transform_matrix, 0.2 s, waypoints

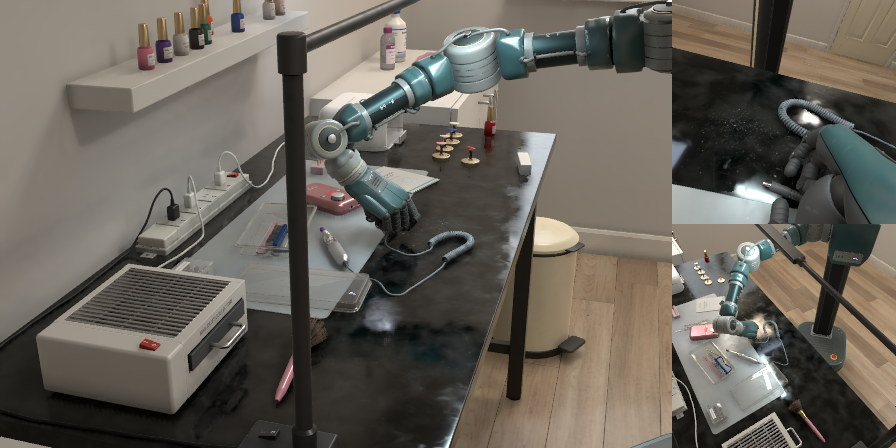R 472 -391 12, -29 -26 -92, -56 83 -6, 13, tips 17 27 107, 17 66 108, 6 43 74, -10 40 67, -21 39 60. Camera 1223 893 628, -41 -83 -38, -89 45 -1
matrix: -0.776 -0.562 -0.286 0.472 -0.501 0.825 -0.261 -0.391 0.382 -0.059 -0.922 0.012; gripper: 0.013; thumb: 0.017 0.027 0.107; index: 0.017 0.066 0.108; middle: 0.006 0.043 0.074; ring: -0.010 0.040 0.067; little: -0.021 0.039 0.060

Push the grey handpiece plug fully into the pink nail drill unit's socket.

matrix: -0.776 -0.562 -0.285 0.471 -0.502 0.825 -0.260 -0.390 0.381 -0.059 -0.923 0.002; gripper: 0.012; middle: 0.006 0.044 0.074; ring: -0.010 0.040 0.066
